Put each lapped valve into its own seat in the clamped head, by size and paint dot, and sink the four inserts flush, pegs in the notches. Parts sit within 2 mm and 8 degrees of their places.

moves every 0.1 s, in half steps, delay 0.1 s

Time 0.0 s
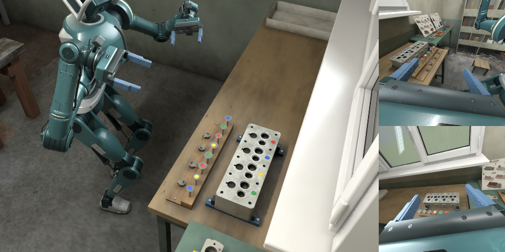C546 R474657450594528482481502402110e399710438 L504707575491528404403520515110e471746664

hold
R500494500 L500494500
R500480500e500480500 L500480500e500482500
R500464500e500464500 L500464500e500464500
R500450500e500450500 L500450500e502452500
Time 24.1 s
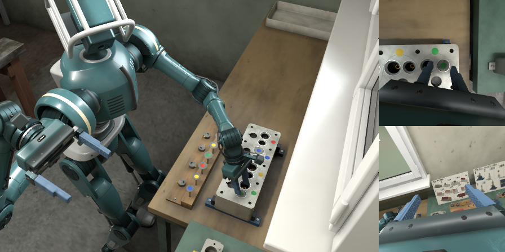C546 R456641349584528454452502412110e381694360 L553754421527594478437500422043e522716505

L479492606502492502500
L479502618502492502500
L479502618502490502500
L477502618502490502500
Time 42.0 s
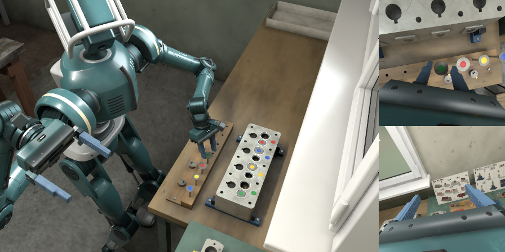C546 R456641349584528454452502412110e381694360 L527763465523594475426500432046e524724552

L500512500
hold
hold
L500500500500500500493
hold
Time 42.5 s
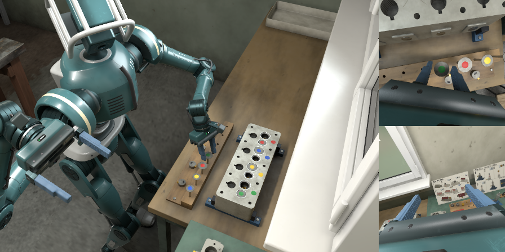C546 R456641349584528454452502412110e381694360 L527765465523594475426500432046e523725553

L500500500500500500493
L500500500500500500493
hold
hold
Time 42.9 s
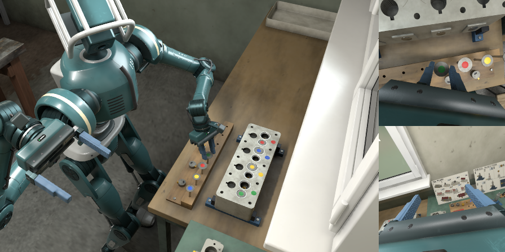C546 R456641349584528454452502412110e381694360 L527765465523594475426500432036e523725553

L500500500500500500493
L500500500500500500504
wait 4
L500488500
L500476500
L500462500
L500452498
L500438500
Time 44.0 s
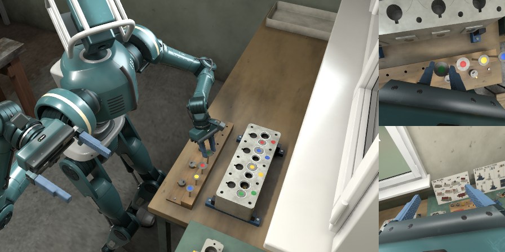C546 R456641349584528454452502412110e381694360 L527761465523594475426500432036e524723552

L502426498
L512414486
L526412468
L545432445
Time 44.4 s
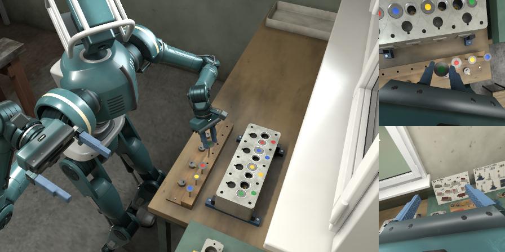C546 R456641349584528454452502412110e381694360 L529743463523594475426500432036e529715545

L559458425
L569482415
L571494411
L573500411
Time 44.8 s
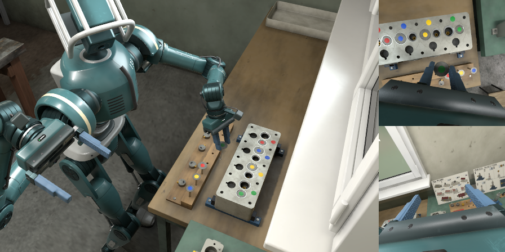C546 R456641349584528454452502412110e381694360 L539735449522594476426500432036e532711534

L571502413
L565508423
L553516437
L532522460
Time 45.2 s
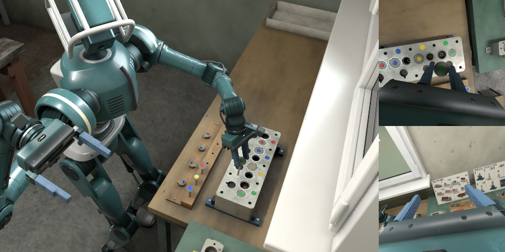C546 R456641349584528454452502412110e381694360 L553736432522594476426500432036e531706517

L514522482
L504516496
L502508500
hold
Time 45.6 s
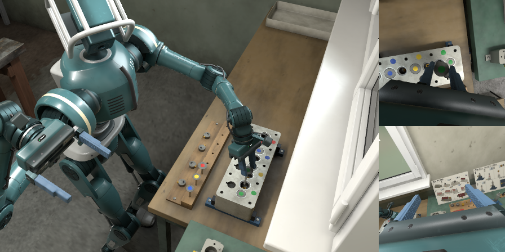C546 R456641349584528454452502412110e381694360 L558740427523594475426500433036e529706512

hold
L502510500
L502520500
L502526500
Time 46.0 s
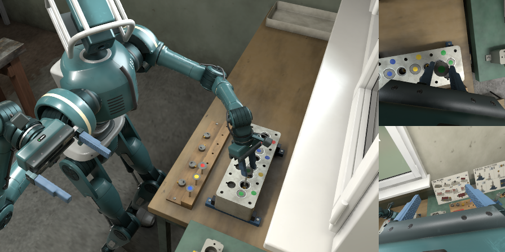C546 R456641349584528454452502412110e381694360 L558741427523594475426500432036e529706512

L500526500
L500524500
L500524500
L500530500
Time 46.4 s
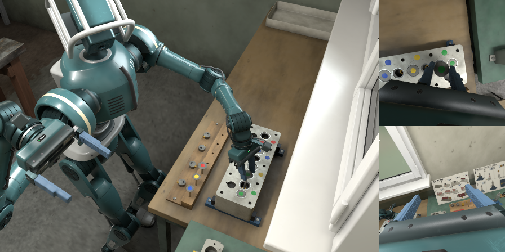C546 R456641349584528454452502412110e381694360 L558746427523594475426500432036e529709513

L500540500
L500548500
L500548500
L500536500
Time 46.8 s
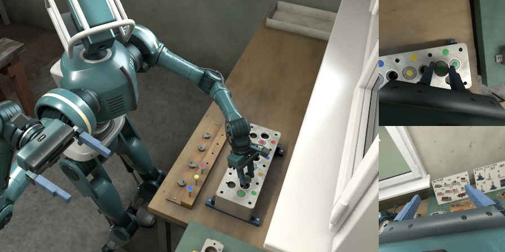C546 R456641349584528454452502412110e381694360 L558754427523594475426500433036e528712513

L500522500
hold
L500506500
hold
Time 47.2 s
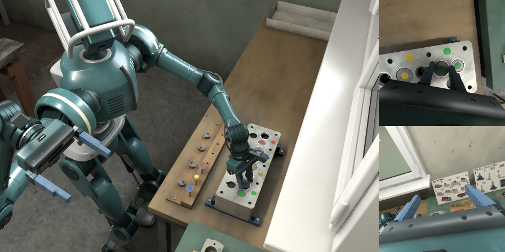C546 R456641349584528454452502412110e381694360 L558759427523594475426500433036e527714513

hold
L500500500500500500510
hold
hold
hold
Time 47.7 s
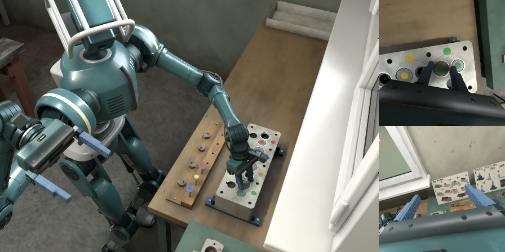C546 R456641349584528454452502412110e381694360 L558760427523594475426500433046e527714513

L500494500
L500484502500498500500
L490472508500494500500
L474462518500492502503e504500514
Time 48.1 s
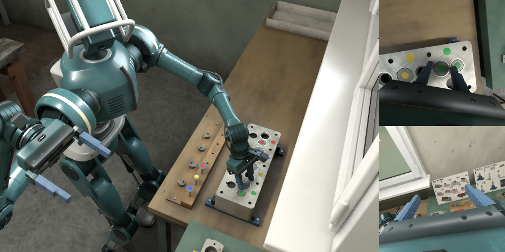C546 R456641349584528454452502412110e381694360 L558758427523594475427500432046e527714513

L450466533502488502500
L427484549502486502500
L413498559502486500500
L409502563502486502500
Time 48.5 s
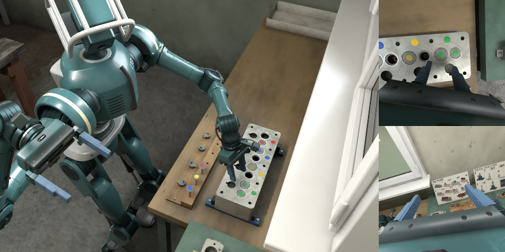C546 R456641349584528454452502412110e381694360 L546752435525594478433500426049e528717522

L407502563502486502500
L409504561502488502500
L421516553502488502500e500508530
L442536539502488502500e498508522
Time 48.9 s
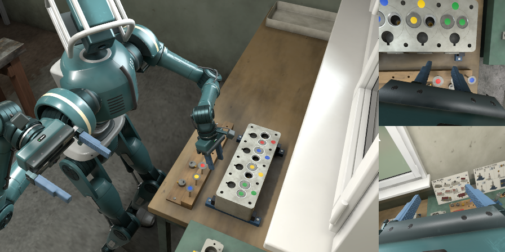C546 R456641349584528454452502412110e381694360 L530752446526594480439500420049e527721529

L466546524502492502500e494514514
L484540510502496502500
L496524502
hold
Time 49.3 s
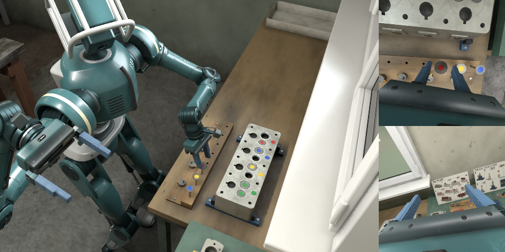C546 R456641349584528454452502412110e381694360 L521760452527595483444500417049e526723533

hold
hold
L500510500500498500497
L500518500
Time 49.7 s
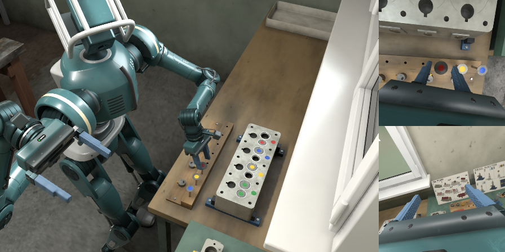C546 R456641349584528454452502412110e381694360 L521761452527595483445501417049e526723533

L498522500
L500518500
hold
L500504500
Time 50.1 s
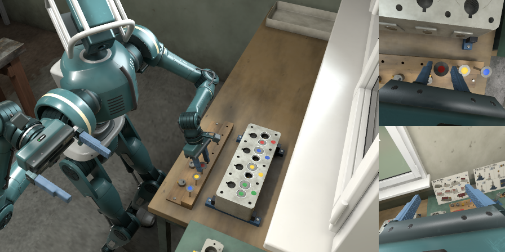C546 R456641349584528454452502412110e381694360 L521765452527595483445501416046e525725533

hold
L500500500500500502493
L500500500
L500500500500500500493
L500500500500500500493
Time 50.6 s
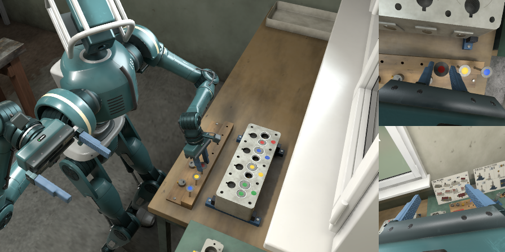C546 R456641349584528454452502412110e381694360 L521765452526595483445500416037e525725533

hold
hold
L500500500500500500493
L500500500500500500504
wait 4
L500488500
L500476500
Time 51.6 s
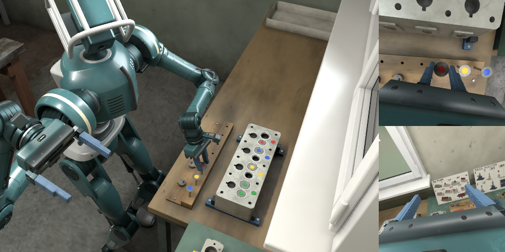C546 R456641349584528454452502412110e381694360 L521765452526595483445500416036e525725533

L500462498
L500450500
L500434500e516464486
L504422502e528438488
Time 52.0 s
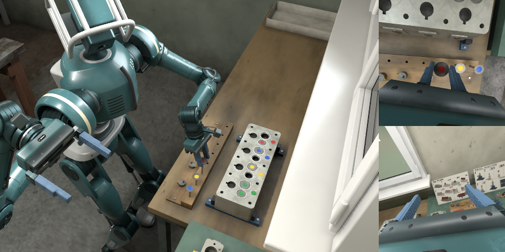C546 R456641349584528454452502412110e381694360 L521756452526595483445500416036e526723532

L520412510e536414504
L540412522e534406524
L566434537500500500500e523420552
L587464549
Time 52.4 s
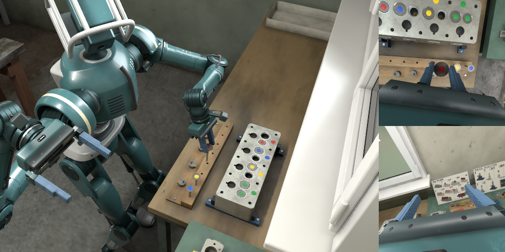C546 R456641349584528454452502412110e381694360 L527738454526595483445500416036e533707533

L599486555
L601496555
L601500555
L601500555
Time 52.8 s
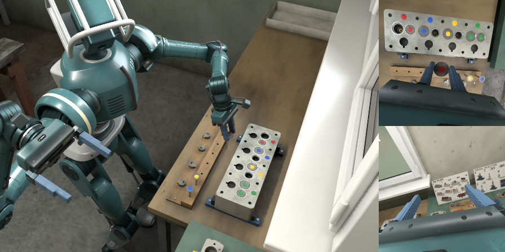C546 R456641349584528454452502412110e381694360 L547736466526595483445500416036e533700547

L601500555
L601500555
L601498555
L599500555
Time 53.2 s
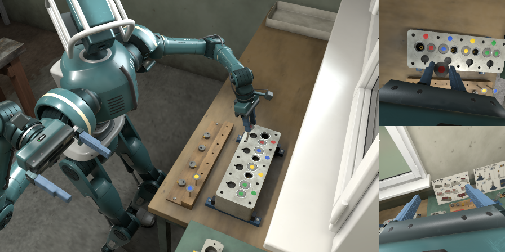C546 R456641349584528454452502412110e381694360 L569736477525595483445500416036e532699557

L587506549
L572514539
L546520525
L520522510
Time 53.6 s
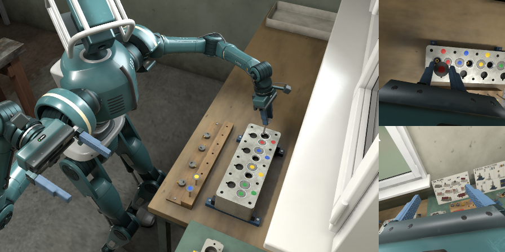C546 R456641349584528454452502412110e381694360 L586738487525595483445500416036e531698559

L504514502
hold
hold
L500510502
L502518502498500500500
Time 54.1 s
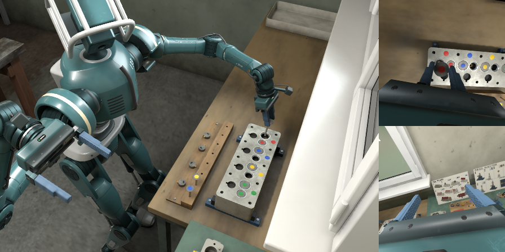C546 R456641349584528454452502412110e381694360 L587740488526595483445500416036e531699559

L502526502
L500526500
L500524500
L500522500
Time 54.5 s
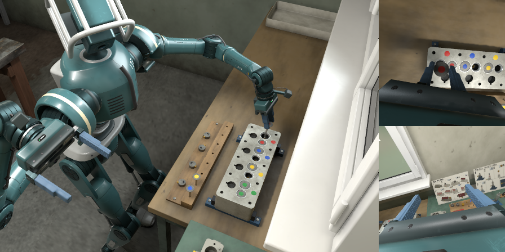C546 R456641349584528454452502412110e381694360 L587745488526595482445499416036e530701560

L500530500
L498540500
L498548500
L500548500
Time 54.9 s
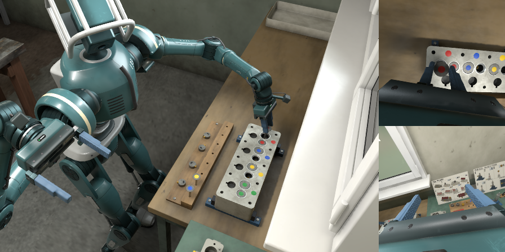C546 R456641349584528454452502412110e381694360 L587753488526595482445499416036e529704560

L500536500
L500522500
L500510500
hold
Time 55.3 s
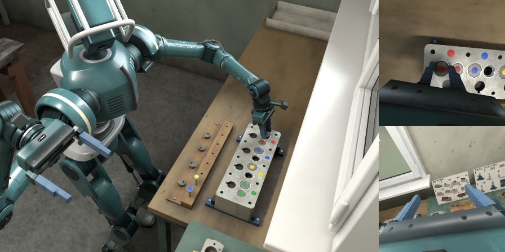C546 R456641349584528454452502412110e381694360 L587759488526595482445499416036e529706560

hold
hold
L500500500500500502510
hold
hold
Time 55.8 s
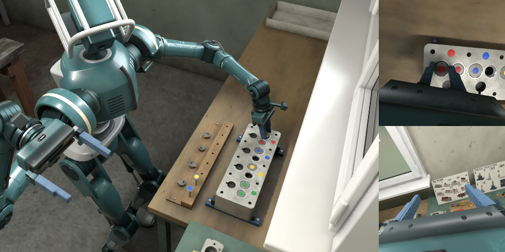C546 R456641349584528454452502412110e381694360 L587760488526595482445499416036e529707559

hold
hold
hold
L500494500500500500496
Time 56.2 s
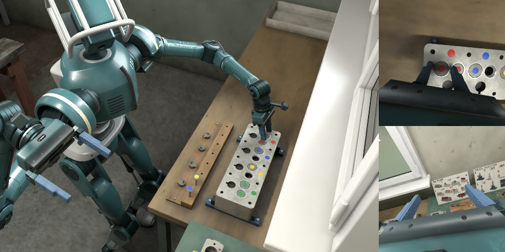C546 R456641349584528454452502412110e381694360 L587760488525595482445499416046e529707559

L498482498
L486470490500504498500
L466462476500508498500
L440468459500508500500
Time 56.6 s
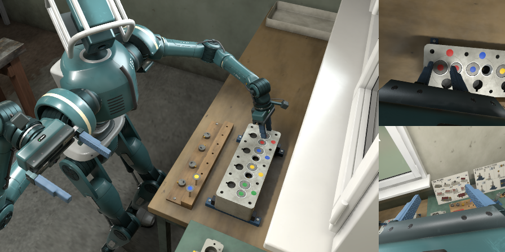C546 R456641349584528454452502412110e381694360 L585755487526595482444499417042e529705560

L419482445500508500500
L407498437500510500500e504504484
L403502433500510500500e506504476
L401502433500510500500
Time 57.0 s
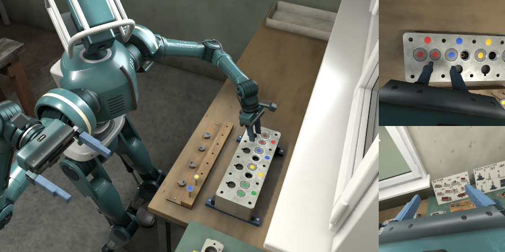C546 R456641349584528454452502412110e381694360 L568752475525595480438500421042e530705557

L403500433500510500500
L403500433500510500500
L403500433500510500500
L401502433500510500500
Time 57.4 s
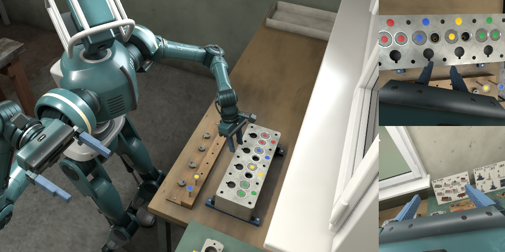C546 R456641349584528454452502412110e381694360 L550752463524595479434500425042e531707549

L403502433500510500500
L403500433500510500500
L403500433500510500500
L415512441500510500500
